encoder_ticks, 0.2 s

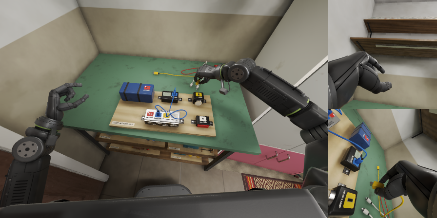R joints 54 56 -53 103 75 -44 -25, 585 -193 132, 41 6 -91, 49 83 27, 3, tips 13 27 105, 13 48 106, 6 38 52, -9 36 47, -19 35 42. L joints -23 28 23 135 108 -17 -22, 431 255 239, 68 -71 -16, -53 -34 -78, 15, tips 13 -20 105, 13 -59 105, 6 -37 62, -8 -34 55, -18 -33 50. Torso joints 670. Base. Head -3 53. Camera 126 -4 531, 60 -3 -80, -5 -100 0
2660,2689,1444,3225,2903,1548,1760,3,13,27,105,13,48,106,6,38,52,-9,36,47,-19,35,42,1791,2371,2310,3588,3272,1857,1795,15,13,-20,105,13,-59,105,6,-37,62,-8,-34,55,-18,-33,50,670,0,0,2048,2016,2653

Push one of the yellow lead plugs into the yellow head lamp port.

2629,2731,1435,3290,2831,1608,1695,0,13,37,102,15,38,102,6,38,52,-9,36,47,-18,34,43,1791,2372,2309,3588,3271,1858,1795,14,13,-20,105,13,-58,105,5,-36,62,-9,-34,56,-18,-33,50,670,0,0,2048,2018,2653
